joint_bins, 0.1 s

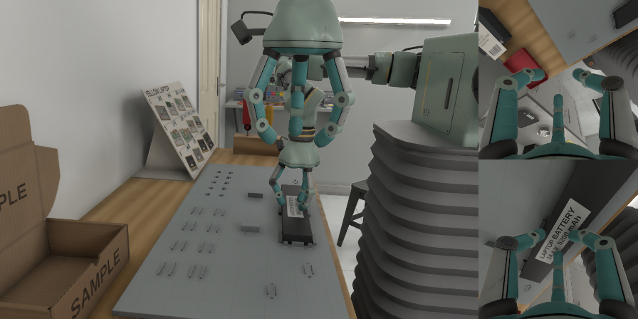R joints 93 12 -106 113 -121 89 75, 387 4 47, 1 0 -100, -100 0 -1, 41, tips 0 -32 148, 23 13 147, -24 14 147. L joints 141 61 -126 103 -105 117 -96, 423 388 291, 0 0 -100, -5 -100 0, 52, tips 0 35 147, 29 -17 147, -29 -17 147. Torso joints 387. Base. Camera 450 828 376, 9 -96 -27, -99 -10 3

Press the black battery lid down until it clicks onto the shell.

132 129 131 130 131 130 128 229 128 123 127 137 133 125 118 134 124 129 128 128 129 128 128 128 176 128 134 128 133 125 128 123 125 128 128 128 128 128
